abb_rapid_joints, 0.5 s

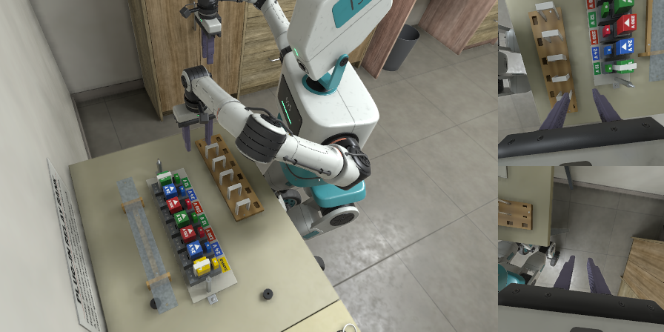R joints 150 79 -123 115 -69 110 22, 334 -390 193, 0 0 -100, 25 -97 0, 31. L joints 124 5 -111 89 -55 76 -2, 416 -26 129, 1 0 -100, 96 26 1, 58. Torso joints 218. Base. Camera 478 678 952, -20 -57 -80, -97 21 10
T_ROB_R: MoveAbsJ [150.0,78.7,-122.5,114.7,-68.7,109.5,21.9], vmax, fine, tool0;
T_ROB_R: g_MoveTo 30.7;
T_ROB_L: MoveAbsJ [123.7,5.0,-111.1,88.6,-55.3,76.2,-1.9], vmax, fine, tool0;
T_ROB_L: g_MoveTo 57.6;
Set_torso [218.1];
Set_base [0.0,0.0,0.0];

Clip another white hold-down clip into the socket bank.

T_ROB_L: MoveAbsJ [123.2,-0.6,-110.5,94.5,-56.2,70.0,8.1], vmax, fine, tool0;
Set_base [0.1,0.0,0.0];
